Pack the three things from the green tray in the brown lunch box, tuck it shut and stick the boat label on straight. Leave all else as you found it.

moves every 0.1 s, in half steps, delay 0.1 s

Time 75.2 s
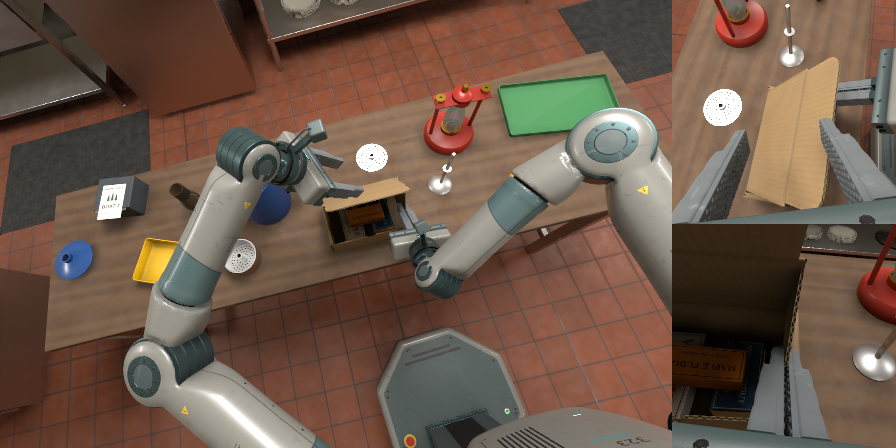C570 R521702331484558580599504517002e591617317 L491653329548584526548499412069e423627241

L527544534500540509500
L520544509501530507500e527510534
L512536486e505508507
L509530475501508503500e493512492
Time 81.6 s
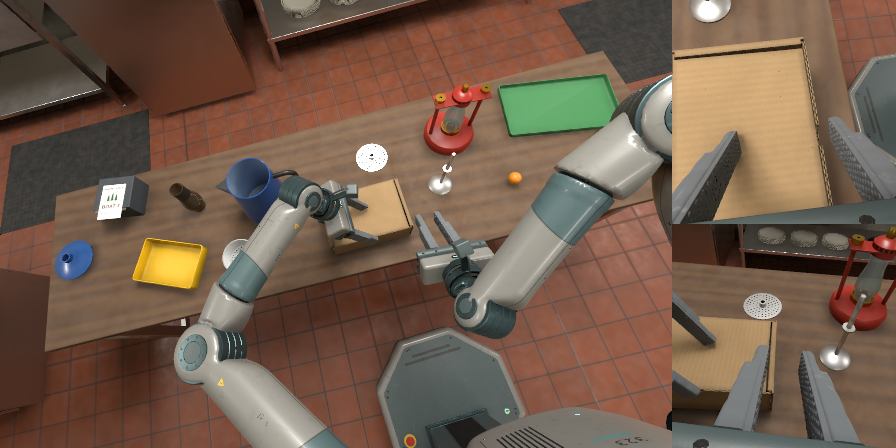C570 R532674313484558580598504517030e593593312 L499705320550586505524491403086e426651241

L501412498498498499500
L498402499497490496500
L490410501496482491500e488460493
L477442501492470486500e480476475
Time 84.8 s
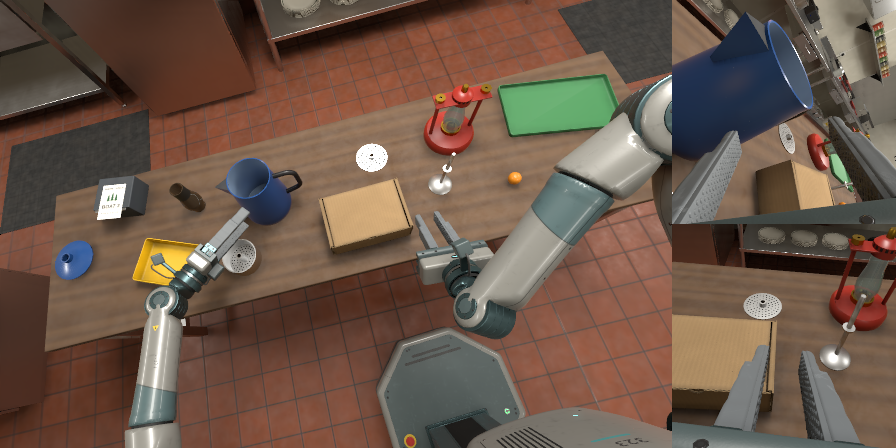C570 R532674313484558580598504517030e593593312 L421687321550523583538408503086e409655185

L414512530508466461500
L416516535510466462500
L419516537512468463500
L435514534510472469500
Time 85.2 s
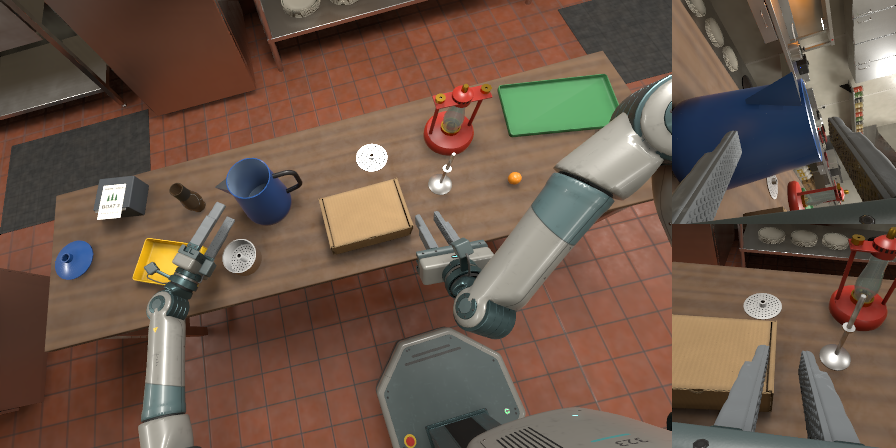C570 R532674313484558580598504517030e593593312 L405689327536509593514401504086e411662187

L450512527509480475500
L471508516506486485500
hold
hold
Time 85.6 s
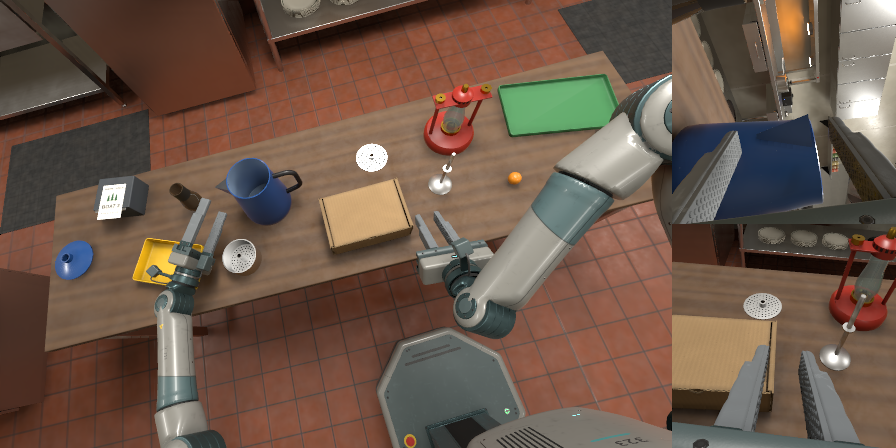C570 R532674313484558580598504517030e593593312 L397691331526500597500400500086e414670191

hold
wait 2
L503498499
R505502498 L504496500
hold
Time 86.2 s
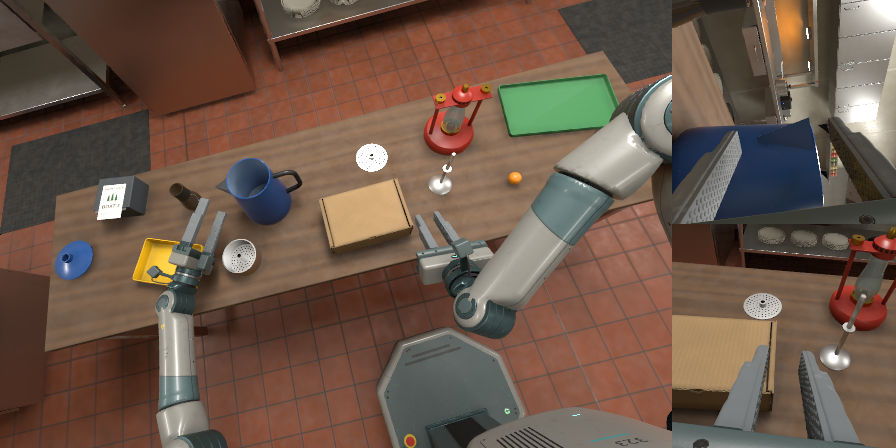C570 R532674313484558580598504517030e593593312 L396691331525500597500400500086e414671191

hold
hold
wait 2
R503500499 B505504503
B513512507
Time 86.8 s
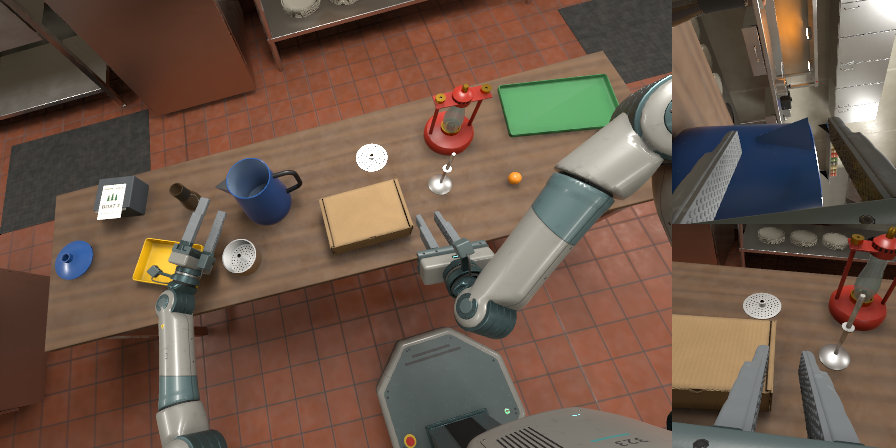C570 R532674313484558580598504517030e593593312 L396691332525500597500400500086e414670191

B522521513
B530528517
B537535521
B542540524
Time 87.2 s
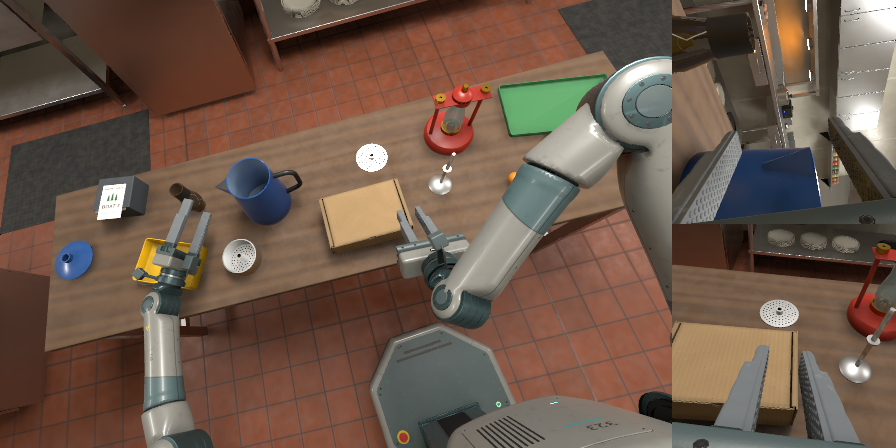C570 R519674317481558579598504520030e579593318 L382691331521500598500400500086e405671192

B545544527
B547546529
B548546529
B546544527
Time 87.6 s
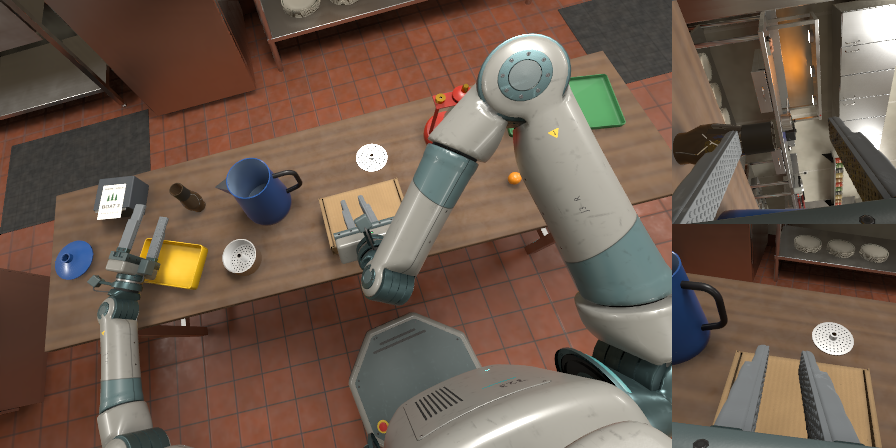C570 R485674325475558578596504528030e546593330 L348691328514500599500400500086e381670191

B543541525
B538536522
B531530519
B523522514
